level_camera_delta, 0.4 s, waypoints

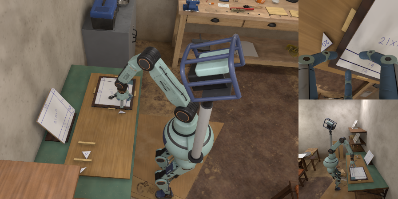R -109 1383 1151, 1 99 14, 5 -14 99, 60, tips 0 -38 139, 33 19 139, -32 19 139. Base. Camera 1443, 4 76 65, 100 -6 0

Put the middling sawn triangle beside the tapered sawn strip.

R497501486496495500472t500514493i487492493m512492493 B500500500
